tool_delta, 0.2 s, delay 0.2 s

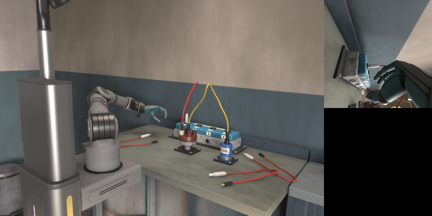R 5 352 1460, 56 62 -54, 82 -47 31, 27, tips 12 20 104, 18 59 105, 3 59 105. Base. Camera 463, 0 19 98, 100 -1 0

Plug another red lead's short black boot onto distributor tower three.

R479472518524511530499t500500500i500500500m500500500 B500500500
